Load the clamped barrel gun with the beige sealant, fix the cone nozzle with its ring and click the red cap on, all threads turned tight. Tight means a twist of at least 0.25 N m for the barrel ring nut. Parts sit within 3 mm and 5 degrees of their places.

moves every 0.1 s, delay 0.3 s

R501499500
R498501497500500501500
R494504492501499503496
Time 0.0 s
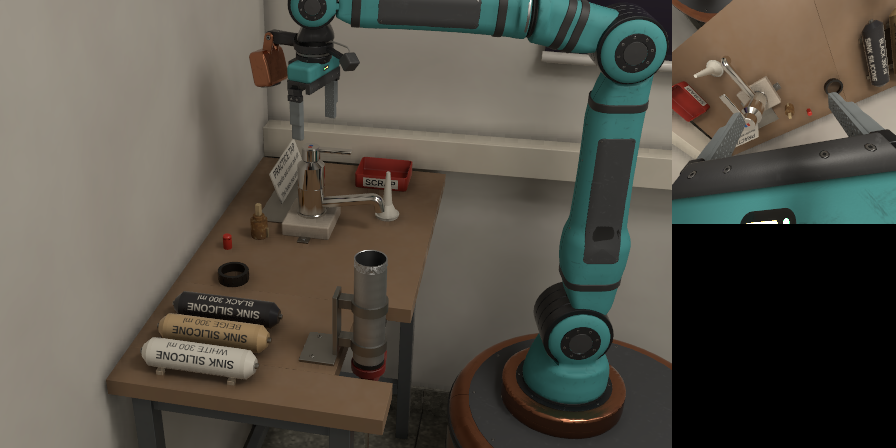C529 R487658621500600500453500412110

R485512481503498506500
R474520469505496509471
R464528457506495512500
R455534449507494515473
R451537443508493517500
R449538440508493518500
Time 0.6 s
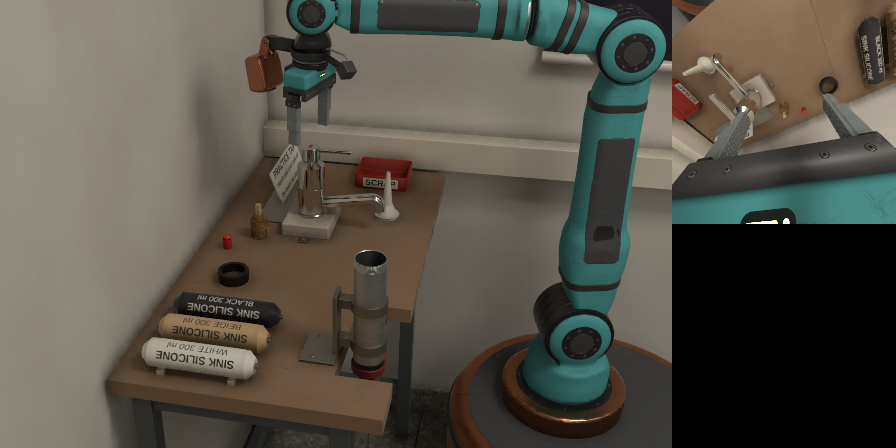C529 R484661617495600502454500411085

R448539438508492519500
R448539438507493519500
R448539438506492519500
R448538438506493519500
R447538438506492519500
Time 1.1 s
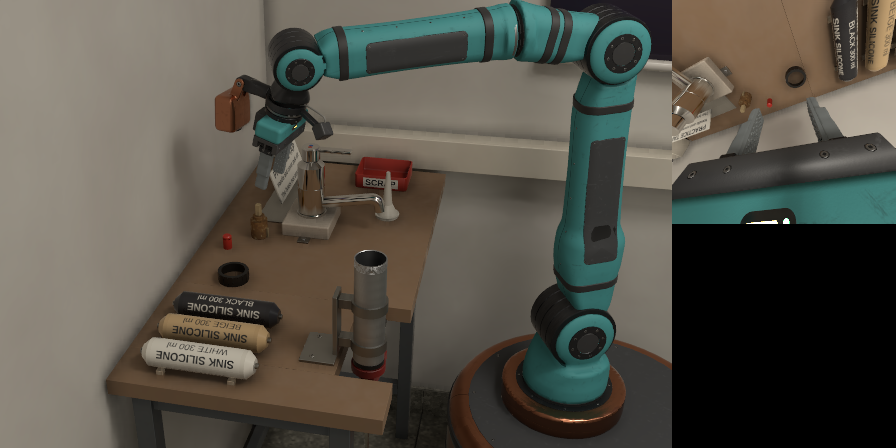C529 R468674599478597510461501408058

R447538437505492520500
R448538438505492520500
R450538440504493519500
R457538447504494517500
R465537457503495514500
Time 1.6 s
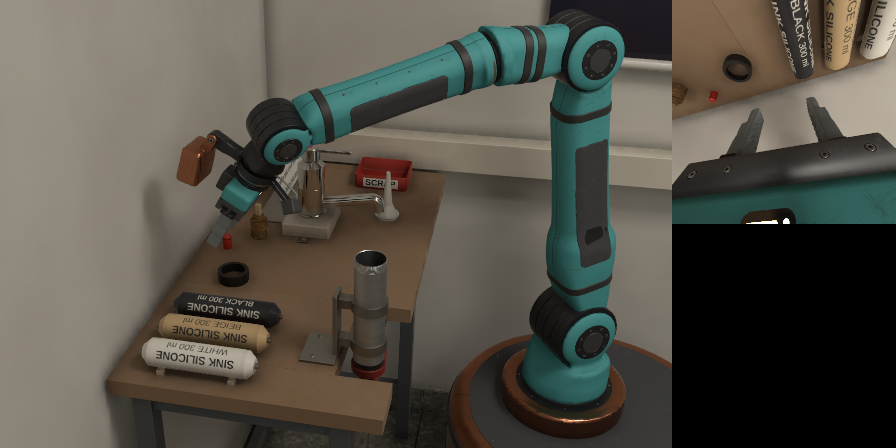C529 R446690573452586515471501404058

R477533470502496510500
R487525483
R495517492
hold
hold
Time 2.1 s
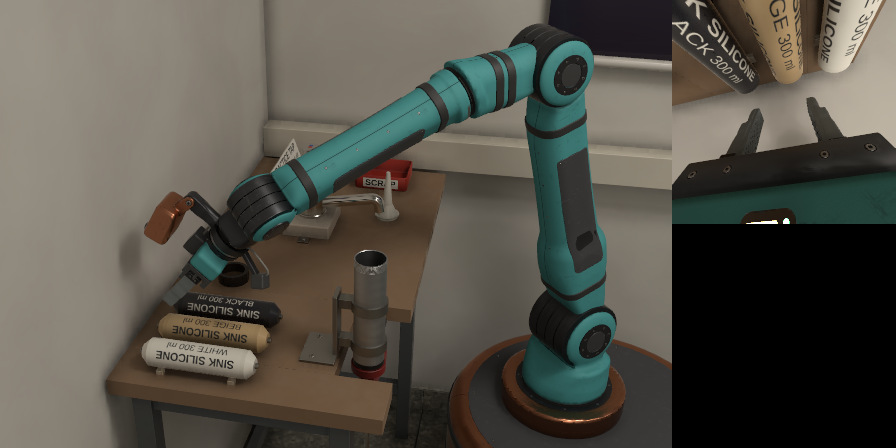C529 R430705553434574515478500403058

hold
hold
hold
hold
R501497501
R502496501
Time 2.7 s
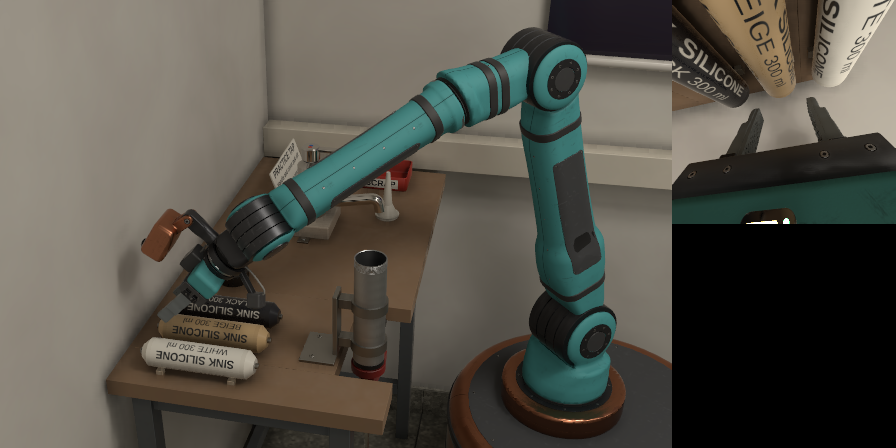C529 R428709551432572515479500402058

hold
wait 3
R500502501
R498507501
R496516501
R495523501
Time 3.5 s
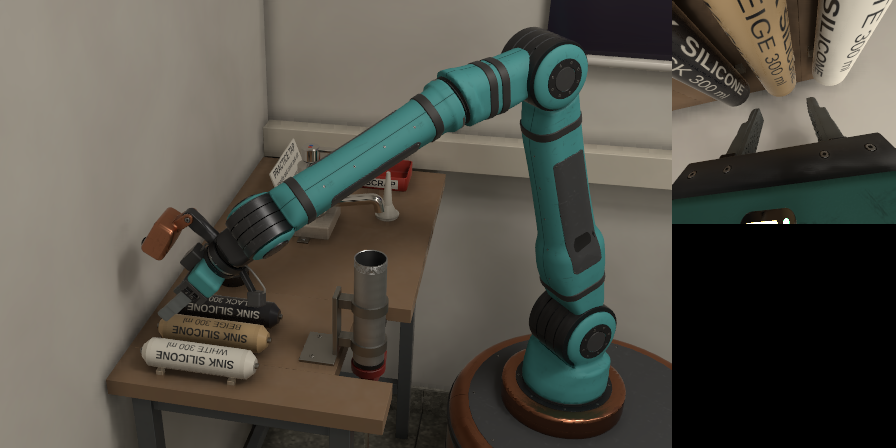C529 R429709551432572515479500402058

R496527501
R497527501
R499521501
R500514501
R501507501
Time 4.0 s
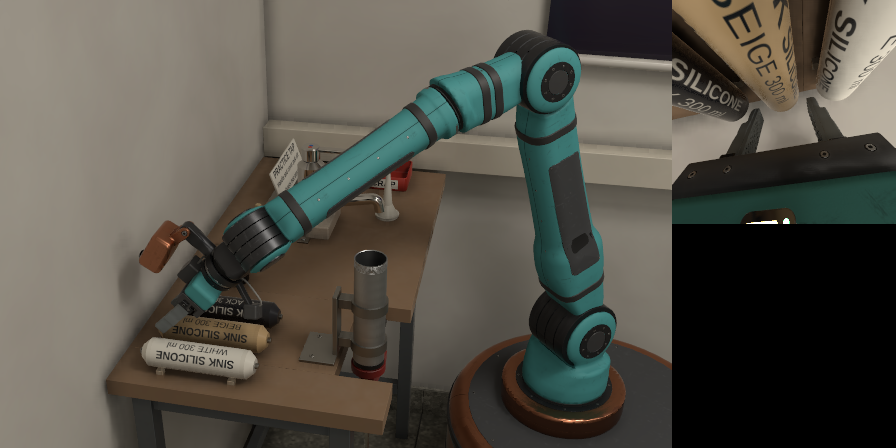C529 R427716551432572515479500402058

hold
hold
R501499500500500500496
hold
hold
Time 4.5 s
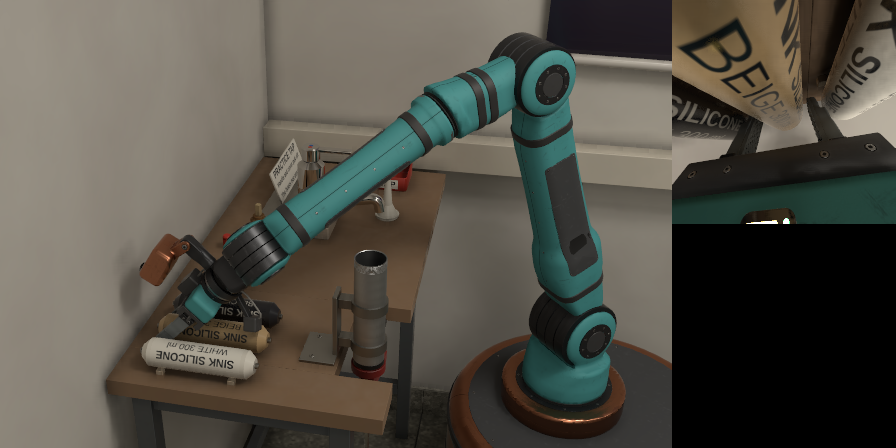C529 R426721552432572515479500402058

R501499500500500500496
hold
R501499500500500501496
hold
R501498500500500501496
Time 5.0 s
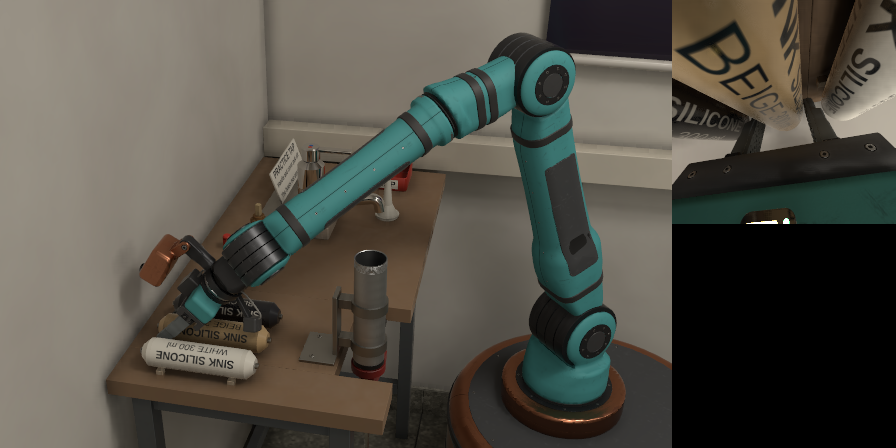C529 R426722552432572515479500402050

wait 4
R503492500
R506484499
R512469498
R518457497
R525447495
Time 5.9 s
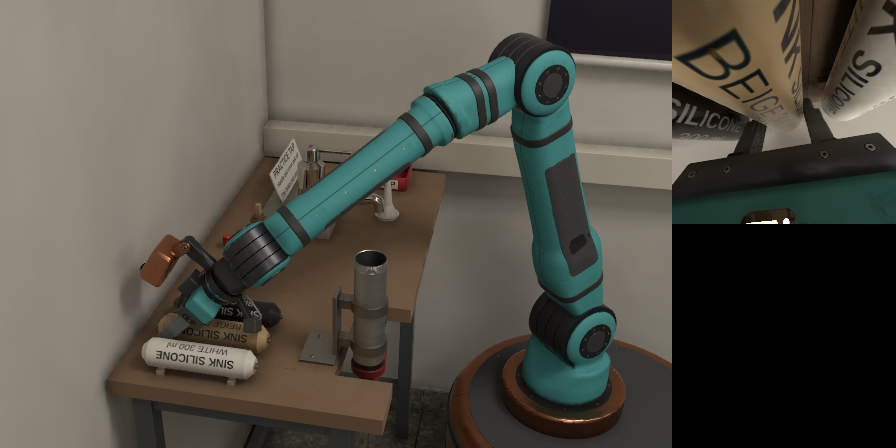C529 R426722552432572515479500402046

R531444493
R537444492
R541445492500500499500
R541443492
R539440493
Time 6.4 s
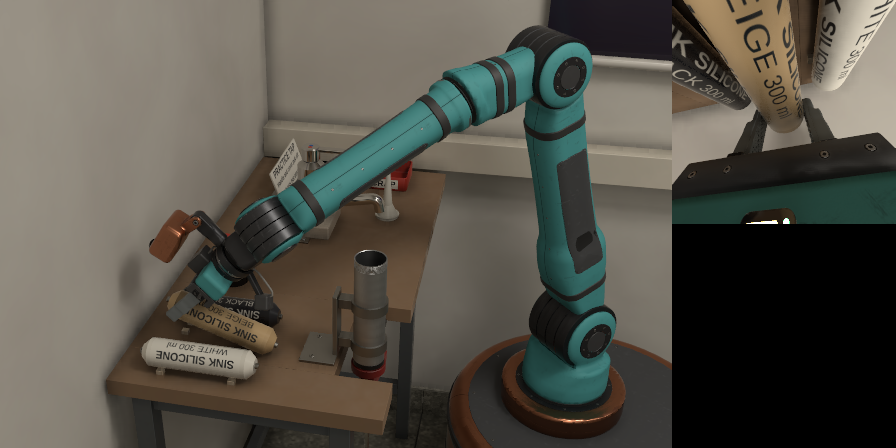C529 R433707550431571515479500402046

R536434495500500500500
R534429495500500502506
R534423496500500503500
R536420496501500505500
R538418495501500506500
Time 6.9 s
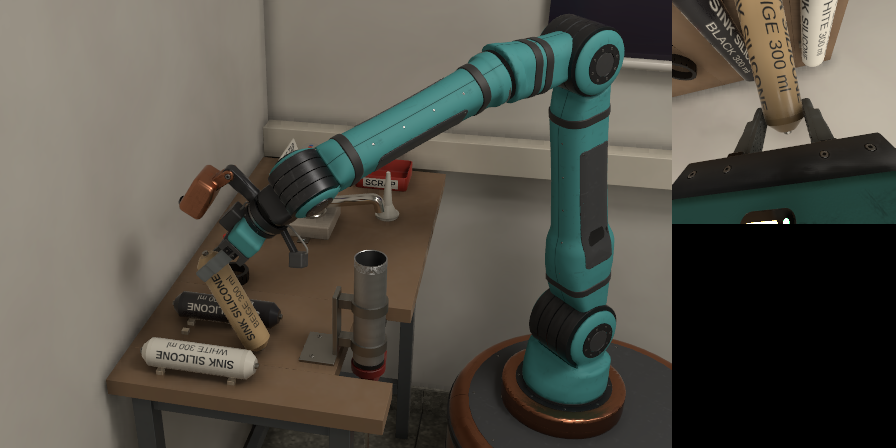C529 R447686547432572515479500402046

R540419496501500508500
R546423495502500509500
R552428494502500509500
R561438493502500510500
R567446492502500510500
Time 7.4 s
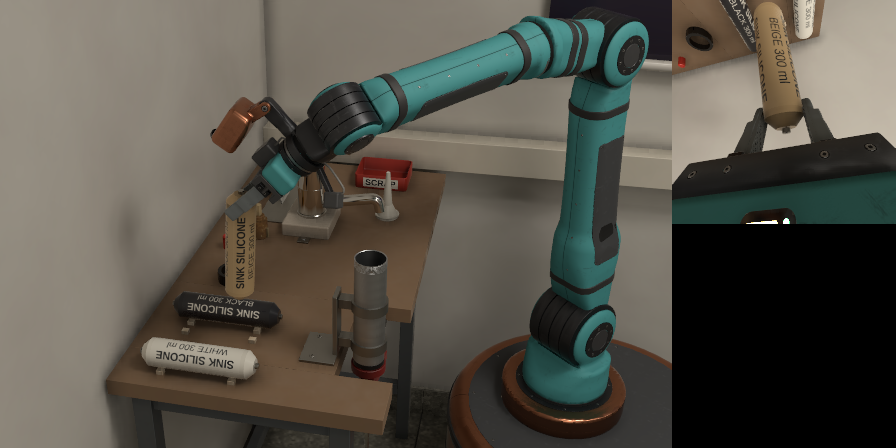C529 R460657546428568515479500402045

R571459492501500509500
R573470491501500507500
R572482491501500505500
R567490492501500504500
R555495494501500503500
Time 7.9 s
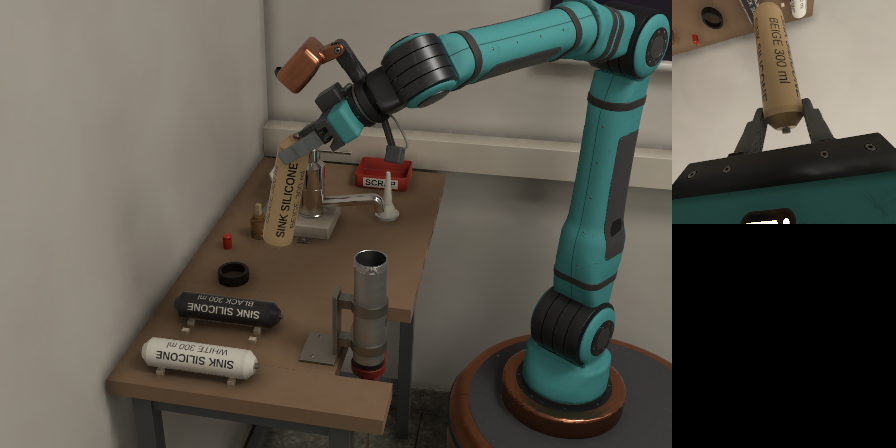C529 R482634543420558517479500402045

R541498495
R525499497
R513500498500500501500
hold
hold
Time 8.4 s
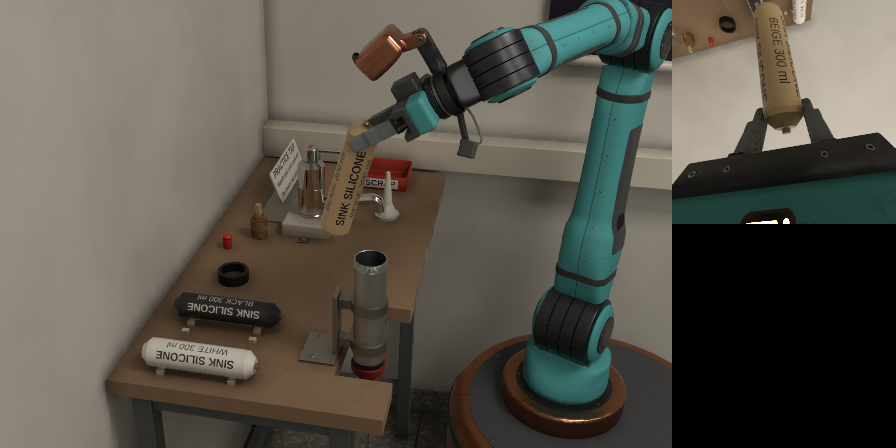C529 R506629541417553518479500402045

hold
hold
hold
hold
R503498500
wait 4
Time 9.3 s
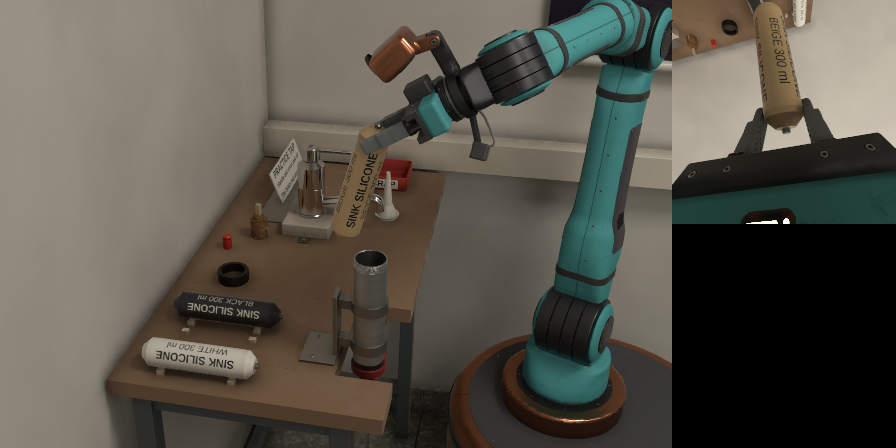C529 R509630540417553518479500402045

R501499501499500497500
R501499501498500492500
R501501501496500484500
R502504500495500480500
R502511500496500481500
R502519500497500486500
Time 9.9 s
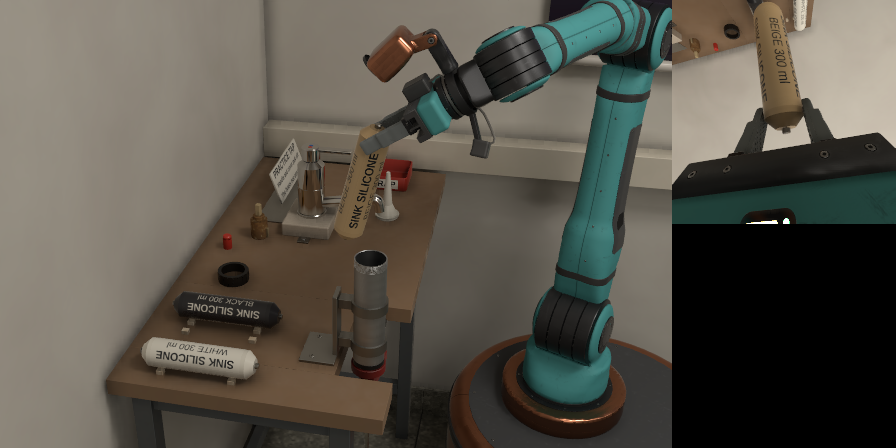C529 R509630540420557517479500402045

R502526500
R502531501
R502536501
R502541500
R502548500
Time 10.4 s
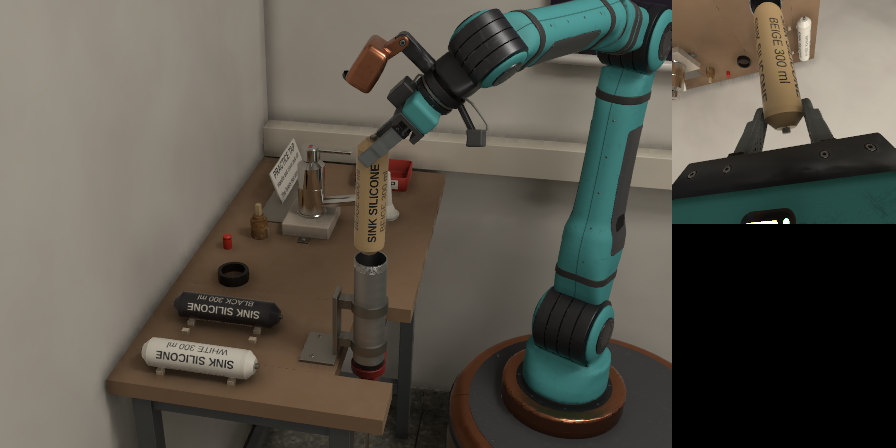C529 R509637540433573514479500402045

R502554500
R502558500
R502558501
R502555500
R502549501
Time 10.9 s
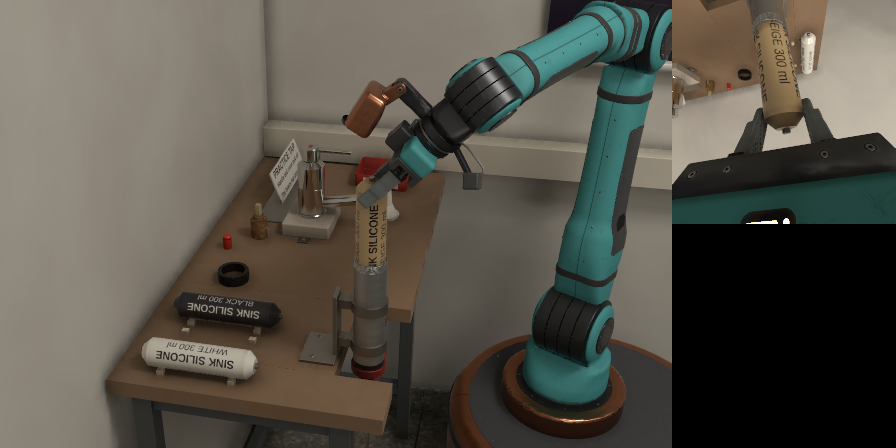C529 R509654540433573514479500402045

R502538500
R502526501
R502514500
hold
hold
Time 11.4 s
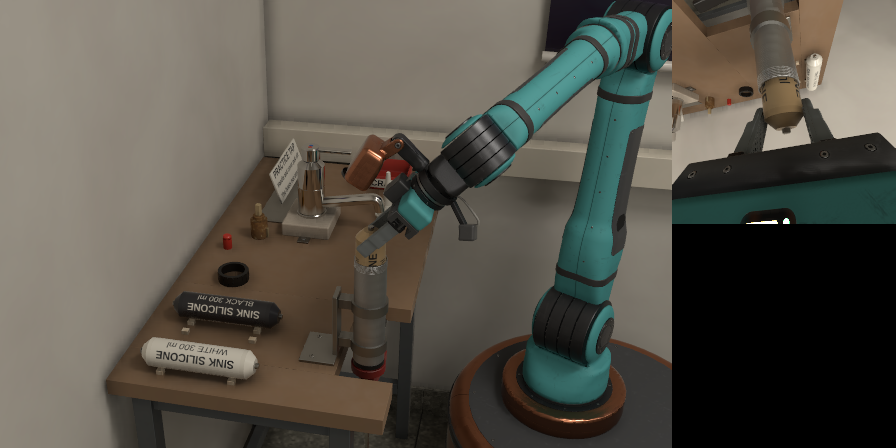C529 R509674540433573514479500402045

hold
hold
R501499501500500500515
hold
hold
hold
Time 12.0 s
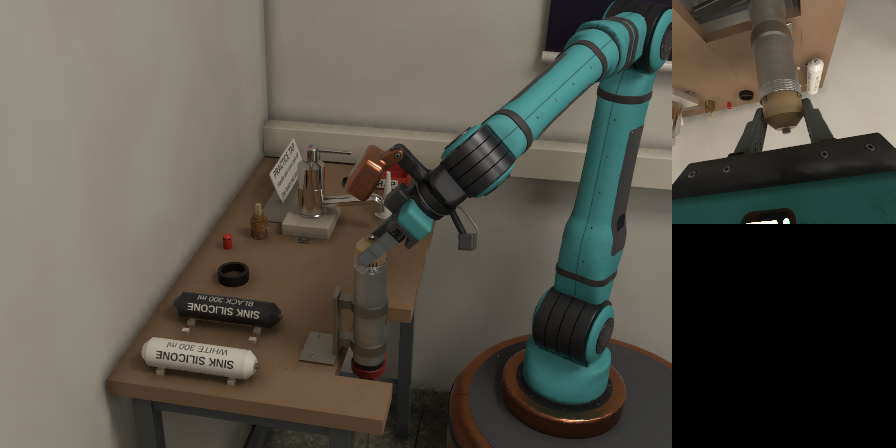C529 R509677540433573514479500402045

R502498500
R502494501
R502489503500500499500
R503484512499500498500
R504483524499501496500
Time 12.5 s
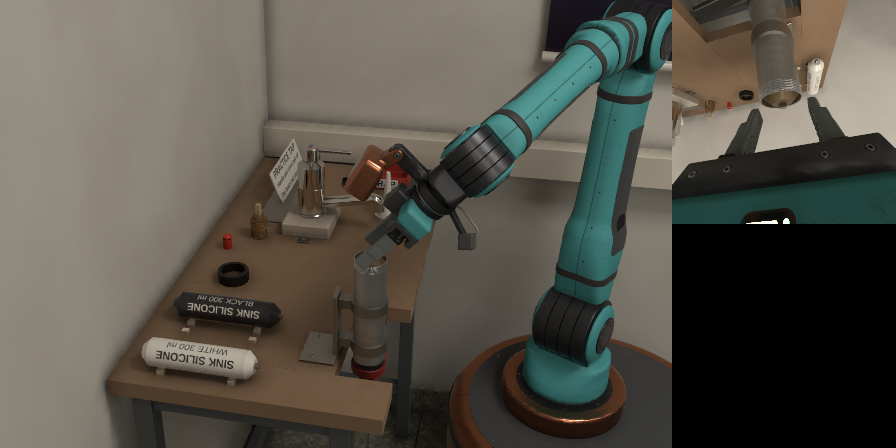C529 R509677540433573514479500402060

R507488542498502493500
R509495557497503491492
R511503570497503488500
R513509578496503487486
R514512582496504486500
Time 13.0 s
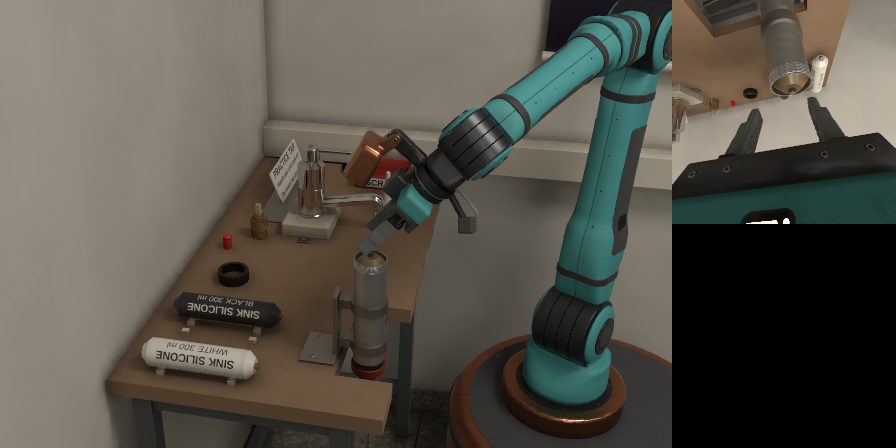C529 R509673546436576514478500402060

R514513583496504486495
R514514583496504486500
R513514581497504487500
R513513580497504487500
R513513578497504487500
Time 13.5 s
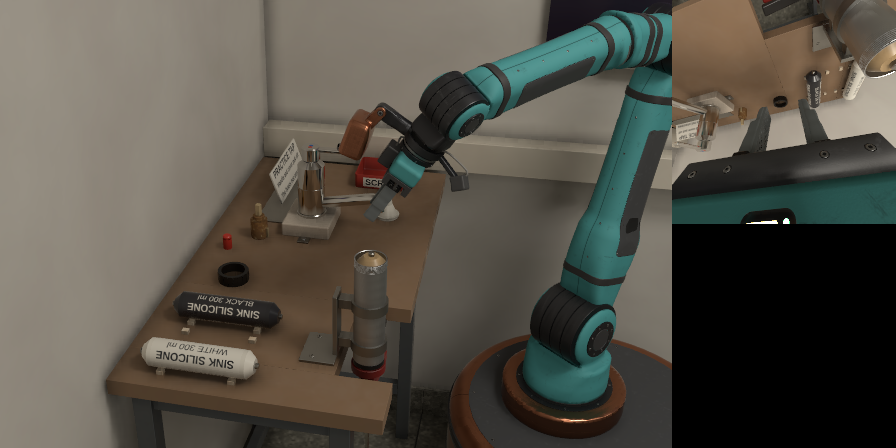C529 R513676574450586512474499403038

R512512576496504487500
R512512574496504488500
R512512574497504488500
R512512574497504488500
R512512575497504487500
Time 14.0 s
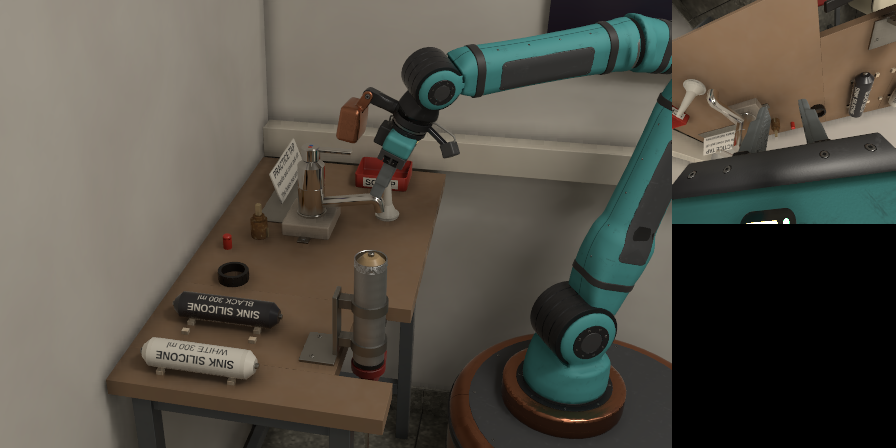C529 R517681604467594509470499405038

R512513577496504487500
R512513578496504487500
R512515577496503487500
R511517573496503488500
R510520561497503489500
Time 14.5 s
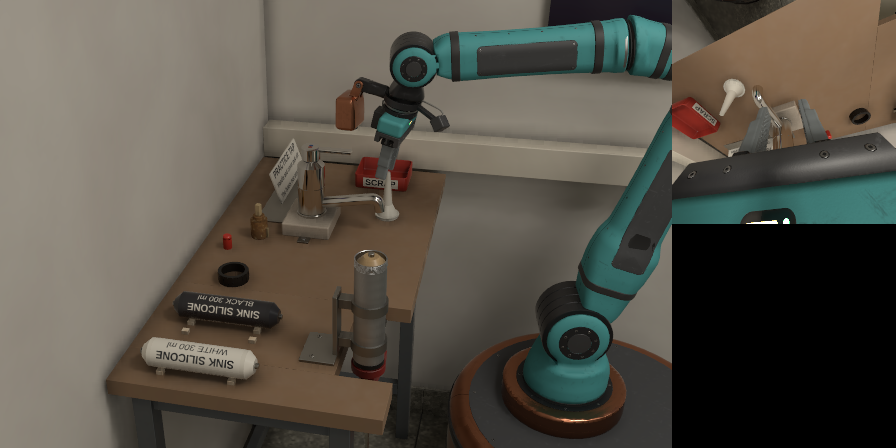C529 R521686632482598505465499406038

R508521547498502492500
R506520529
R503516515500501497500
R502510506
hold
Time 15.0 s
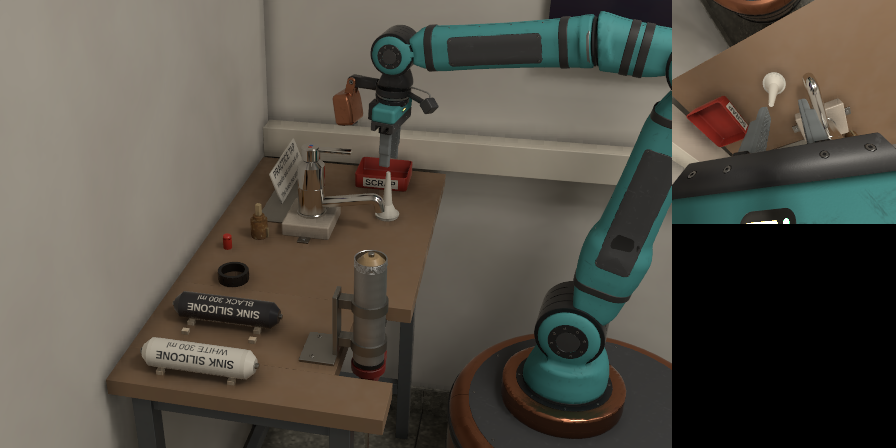C529 R524692658497600500461499408038

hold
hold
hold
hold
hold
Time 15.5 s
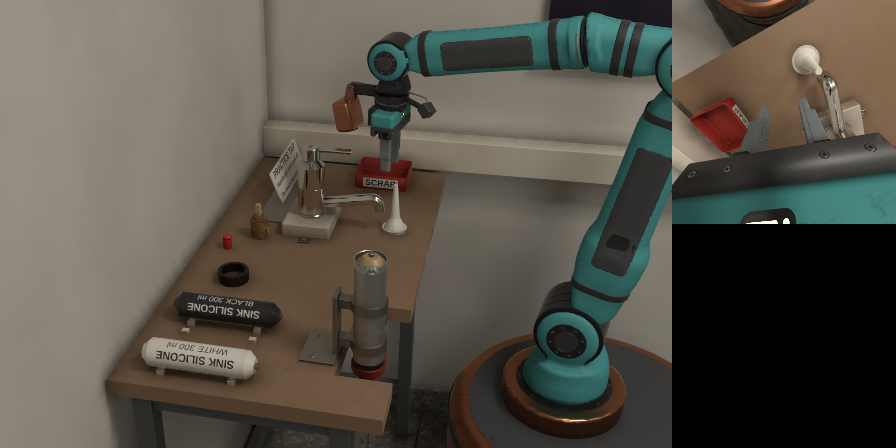C529 R525697662500600500460500408038

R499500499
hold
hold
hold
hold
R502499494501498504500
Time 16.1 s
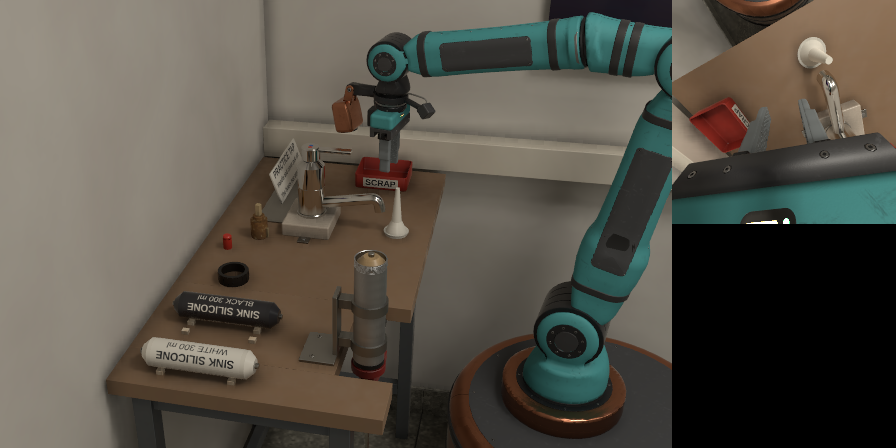C529 R524697662500600500460500408038

R503499487503496509500
R506498474507493518500
R508498463510491525500
R509497456511489530500
R509498456511489531500
R507498465508491525500
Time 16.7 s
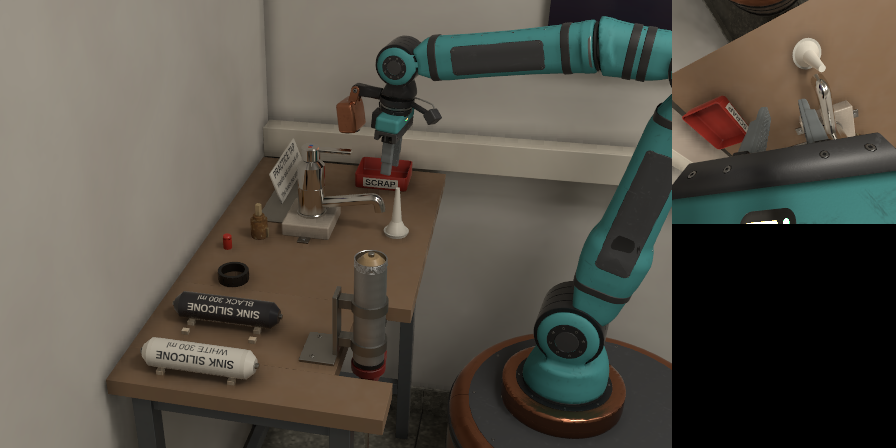C529 R525697658490599503464499407038

R505499475505494518500
hold
R501500493501498505500
hold
R500499499
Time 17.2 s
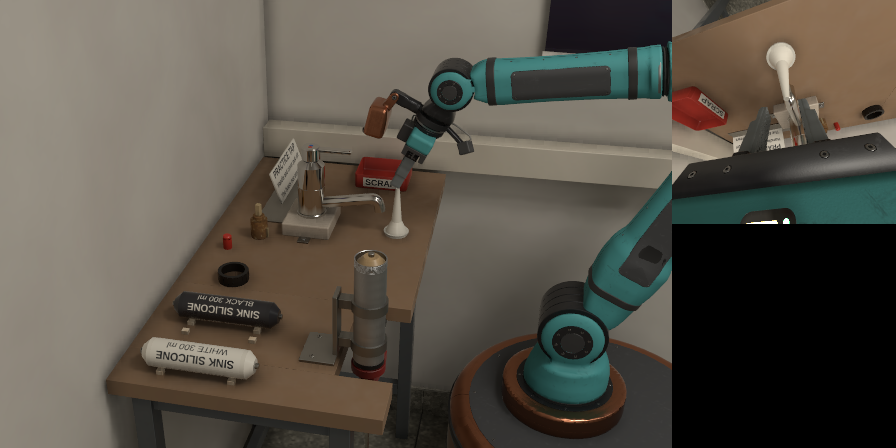C529 R528697644457590511475500403038

hold
hold
R500506500
R500514500
R500527500500501501500
R500537500
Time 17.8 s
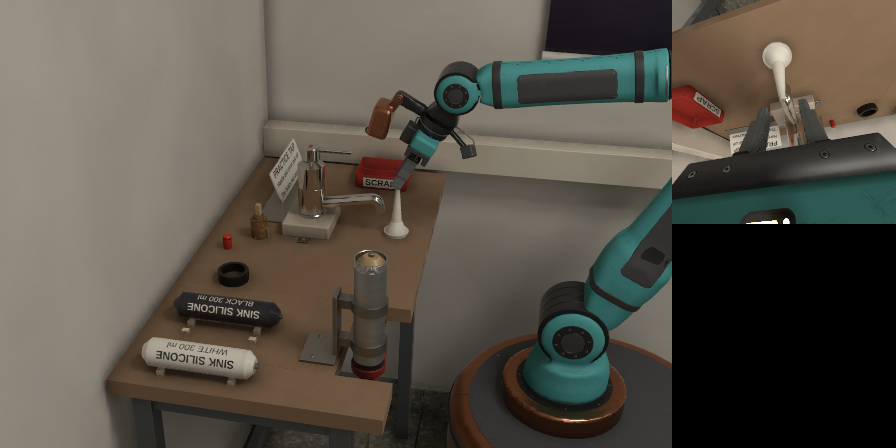C529 R528697643455588511477500403038

R500544500
R500545500
R500538500
R500529500
R501517499
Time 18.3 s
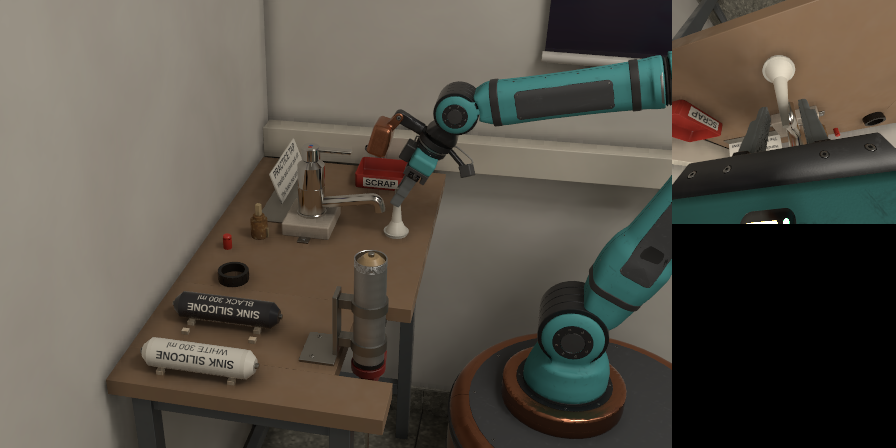C529 R528708644454588511476500403038

hold
hold
R501500500500500500493
hold
R500500500500500500493
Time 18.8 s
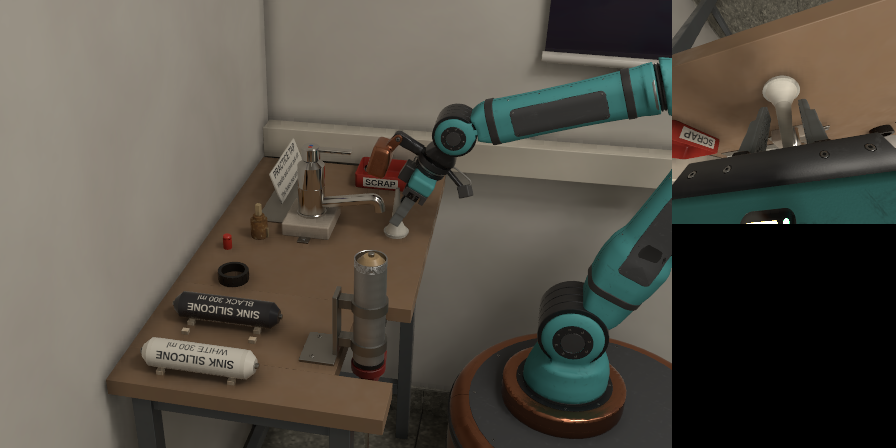C529 R528718644454588511476500403038

hold
R500499500500500500493
hold
R500499500500500500493
hold
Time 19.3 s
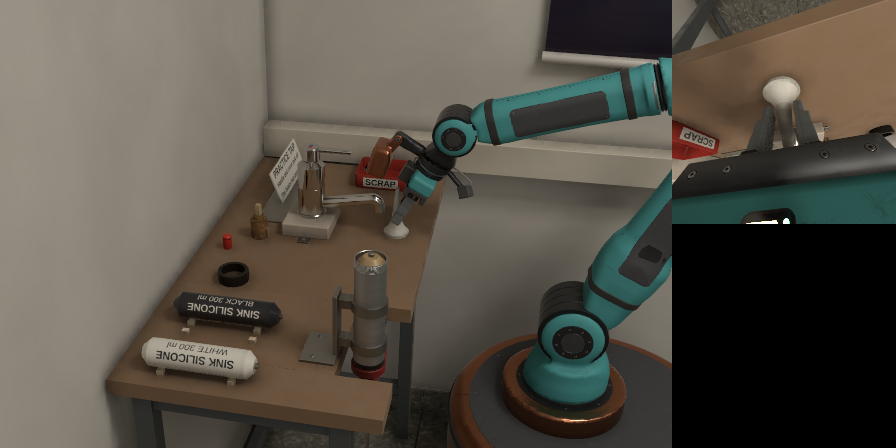C529 R528718644454588511476500403020

R500499499500500500493
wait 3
R501496499
R502492497
R503482490
R504473482
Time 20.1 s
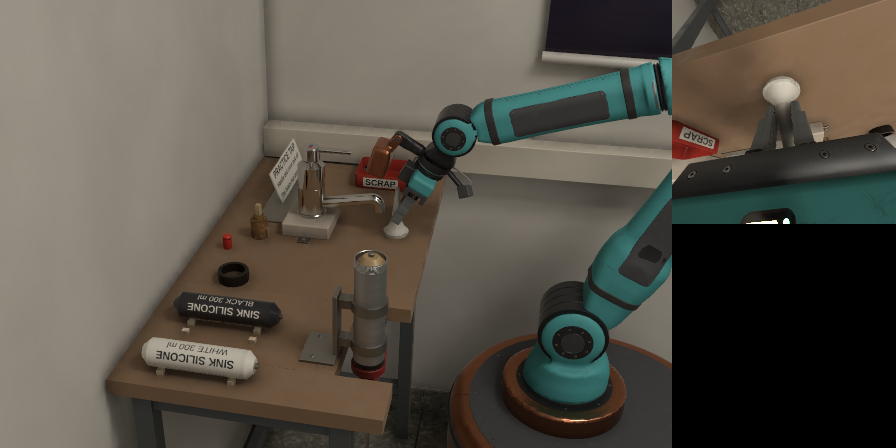C529 R528718643454588511476500403019

R503463469
R500456458
R496454449
R492455443
R489457440
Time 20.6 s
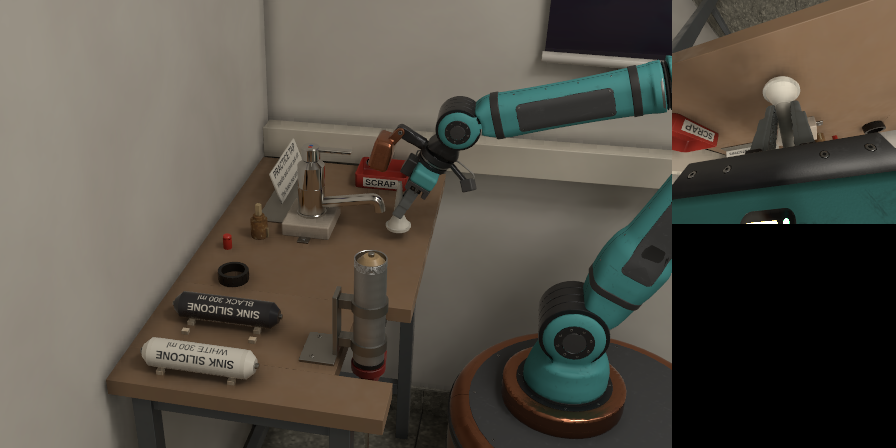C529 R529713640454588512476500403019

R487457437
R486456434
R485454431
R485453429
R485453427
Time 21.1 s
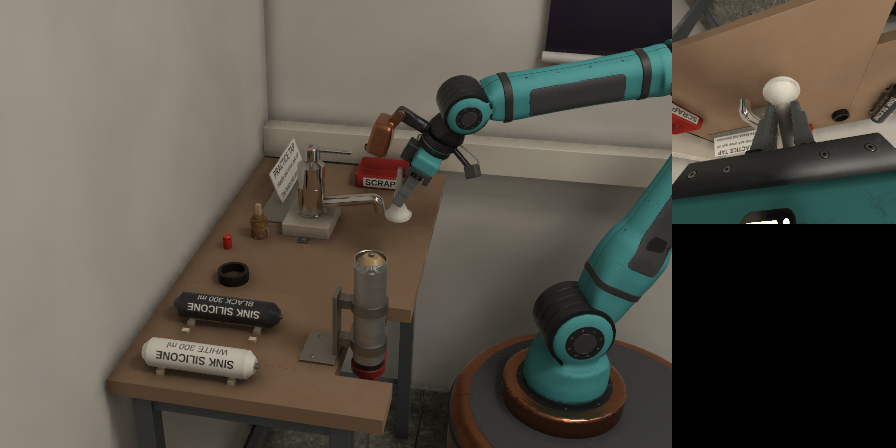C529 R526695619454588512476501403019

R484457426
R484462423
R483469421
R483475418
R483481416
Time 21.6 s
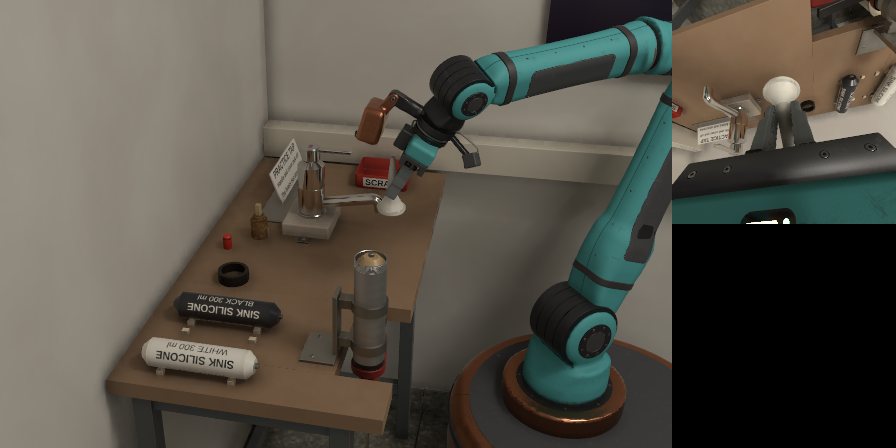C529 R521677593454588512476500403019

R483484415
R484487419
R485490427
R489494442499499501500
R492498459
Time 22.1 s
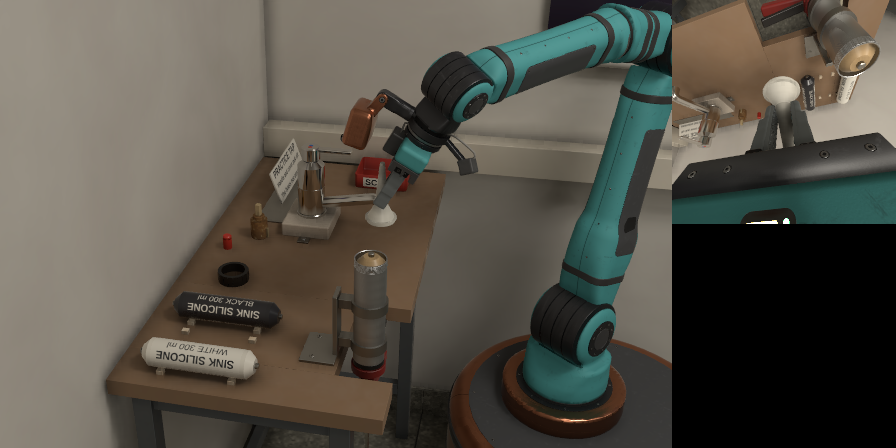C529 R515667563454588512476500403019

R496500476
hold
hold
R501499499
hold
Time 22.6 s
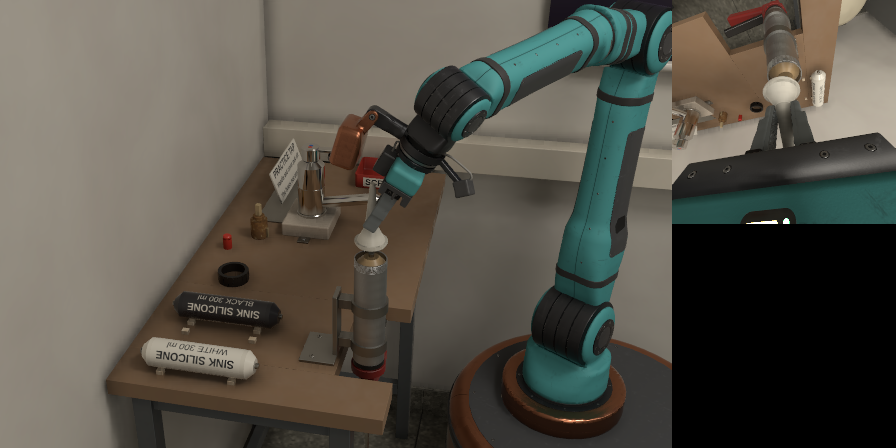C529 R511665541454588511476500403019

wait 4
R502498501
hold
hold
R502502500
R502506500
R503512500
R503516500501500499500
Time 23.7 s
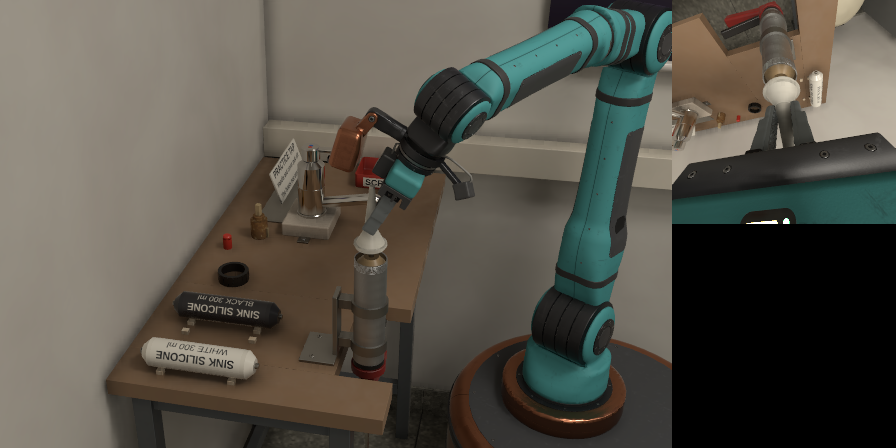C529 R511665540454588511476499403019

R503518500
R502518500
R501515500
R502513500
hold
